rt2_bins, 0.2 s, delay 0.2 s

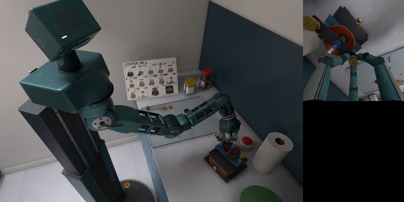R 556 306 178, 0 0 -100, -92 39 0, 22, tips 0 -19 153, 16 9 153, -19 11 154. Base. Camera 407 -344 991, -26 68 -68, 95 32 -4

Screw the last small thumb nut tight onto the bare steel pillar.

0 128 128 128 128 128 156 199 128 129 128 129 129 129 127 129 129 128 128 128
